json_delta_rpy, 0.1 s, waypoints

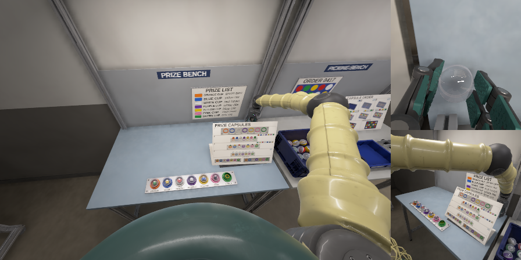R 870 -616 58, 0 0 -100, 41 91 0, 45. Base. Camera 132 -16 826, 69 -12 -72, -17 -99 0

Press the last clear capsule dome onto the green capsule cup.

{"arm": {"position": {"x": -42.6, "y": 47.8, "z": 110.0}, "rotation": {"roll": 0.0, "pitch": 0.0, "yaw": 0.2}, "grip": 0.39}, "base": {"forward": 0.0, "left": 0.1, "turn_left": 0.1}}
